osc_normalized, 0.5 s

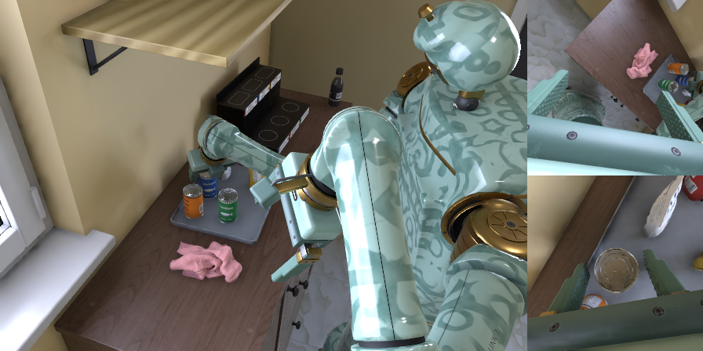R 585 -198 883, 23 -44 -87, -88 -48 1, 68. L 403 258 1159, 40 -18 -90, 29 -91 30, 110. Base. Camera 407 684 1609, 3 -78 -63, -100 -8 5

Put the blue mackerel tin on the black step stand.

[-0.003, 0.001, -0.161, 0.012, -0.007, -0.047, -0.23, 0.000, 0.000, 0.000, 0.000, 0.000, 0.000, -1.00, 0.000, 0.000, 0.000]
